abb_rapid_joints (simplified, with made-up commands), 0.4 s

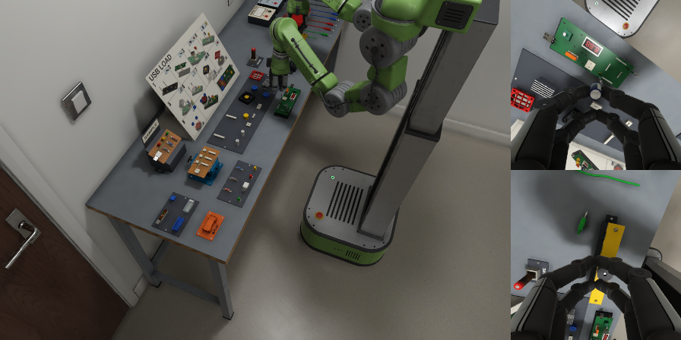R joints 13 -24 86 48 124 143 -82, 468 -287 985, 0 0 -100, -97 -22 0, 0, tips 18 -7 146, 18 6 146, -18 5 146, -18 -8 146. L joints -25 -12 48 84 102 165 69, 433 46 956, 5 3 -100, -51 86 0, 9, tips 18 12 146, 18 -13 146, -18 -4 146, -18 5 145. Torso joints 779. Base. Camera 75 1136 1997, 22 -54 -81, -93 -38 -1
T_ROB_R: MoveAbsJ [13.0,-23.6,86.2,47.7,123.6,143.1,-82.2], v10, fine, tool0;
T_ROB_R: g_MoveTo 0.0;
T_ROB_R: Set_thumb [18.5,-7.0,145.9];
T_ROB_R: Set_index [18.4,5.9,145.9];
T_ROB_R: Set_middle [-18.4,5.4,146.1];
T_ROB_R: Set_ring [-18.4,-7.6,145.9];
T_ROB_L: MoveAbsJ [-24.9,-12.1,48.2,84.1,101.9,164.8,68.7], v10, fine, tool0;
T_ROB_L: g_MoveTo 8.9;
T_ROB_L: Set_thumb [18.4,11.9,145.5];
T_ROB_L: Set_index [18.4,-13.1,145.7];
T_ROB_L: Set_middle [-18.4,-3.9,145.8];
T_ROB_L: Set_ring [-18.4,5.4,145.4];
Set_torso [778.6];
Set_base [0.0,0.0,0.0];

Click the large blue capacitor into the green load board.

T_ROB_R: MoveAbsJ [13.0,-23.6,86.2,47.8,123.7,143.1,-82.1], v10, fine, tool0;
T_ROB_R: Set_thumb [18.5,-4.5,144.8];
T_ROB_R: Set_index [18.4,2.1,144.2];
T_ROB_R: Set_middle [-18.4,2.1,144.4];
T_ROB_R: Set_ring [-18.4,-3.7,144.1];
T_ROB_L: MoveAbsJ [-28.0,-7.3,35.1,90.7,107.4,159.4,77.1], v150, fine, tool0;
T_ROB_L: g_MoveTo 0.0;
T_ROB_L: Set_thumb [18.4,-14.4,130.3];
T_ROB_L: Set_index [18.4,25.0,121.8];
T_ROB_L: Set_middle [-18.4,32.6,117.9];
T_ROB_L: Set_ring [-18.4,-30.3,118.7];
Set_base [0.1,0.0,0.0];
